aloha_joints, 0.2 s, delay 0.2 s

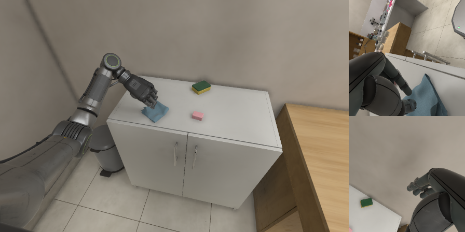R joints 125 14 29 15 -114 20, 709 -35 726, 0 0 -100, 100 0 0, 114, tips 18 -13 147, 25 124 148, 5 125 149, -15 125 145, -33 123 122. L joints 44 27 69 77 -105 -108, 717 266 62, 34 -29 -90, 51 85 -8, 1, tips 18 -42 148, 19 -69 149, 8 -52 88, -12 -48 78, -25 -46 71. Torso joints 678. Head 13 45. Camera 137 20 610, 69 15 -71, 22 -98 0
[0.764, 0.479, 1.211, 1.345, -1.831, -1.882, 0.01, 0.018, -0.042, 0.148, 0.019, -0.069, 0.149, 0.008, -0.052, 0.088, -0.012, -0.048, 0.078, -0.025, -0.046, 0.071, 2.190, 0.245, 0.501, 0.256, -1.995, 0.349, 1.00, 0.018, -0.013, 0.147, 0.025, 0.124, 0.148, 0.005, 0.125, 0.149, -0.015, 0.125, 0.145, -0.033, 0.123, 0.122, 0.678, 0.220, 0.779]

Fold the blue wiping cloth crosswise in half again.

[0.798, 0.503, 1.247, 1.386, -1.860, -1.814, 0.01, 0.018, -0.041, 0.148, 0.019, -0.069, 0.149, 0.008, -0.052, 0.088, -0.012, -0.048, 0.078, -0.025, -0.046, 0.070, 2.185, 0.245, 0.510, 0.257, -1.999, 0.350, 1.00, 0.018, -0.013, 0.147, 0.025, 0.124, 0.148, 0.005, 0.125, 0.149, -0.015, 0.125, 0.145, -0.033, 0.123, 0.122, 0.641, 0.220, 0.778]
